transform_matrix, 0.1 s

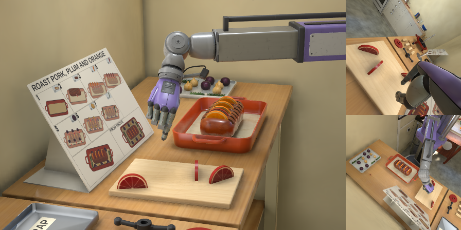R 548 534 112, 18 9 -98, -47 89 -1, 6, tips 15 30 122, 15 65 123, 6 37 86, -9 31 78, -19 33 71. Base. Camera -222 1684 648, 51 -79 -33, -84 -54 -2
matrix: -0.866 -0.465 0.184 0.548 -0.457 0.885 0.086 0.534 -0.203 -0.009 -0.979 0.112; gripper: 0.006; thumb: 0.015 0.030 0.122; index: 0.015 0.065 0.123; middle: 0.006 0.037 0.086; ring: -0.009 0.031 0.078; little: -0.019 0.033 0.071
base: 0.000 0.000 0.000

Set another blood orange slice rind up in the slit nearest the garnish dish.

matrix: -0.828 -0.533 0.175 0.548 -0.522 0.846 0.108 0.603 -0.206 -0.002 -0.979 0.104; ring: -0.009 0.031 0.077; little: -0.018 0.033 0.071
